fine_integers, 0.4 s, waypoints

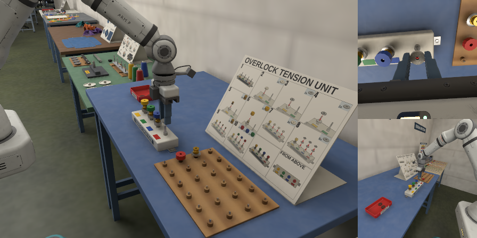R 536 -296 95, -1 1 -100, -18 -98 -1, 26. Camera 79 -982 497, 54 72 -44, 80 -60 -1
53612,-29592,9490,-31213,2848,120,2558

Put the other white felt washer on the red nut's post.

53615,-29539,8886,-31218,2846,119,0
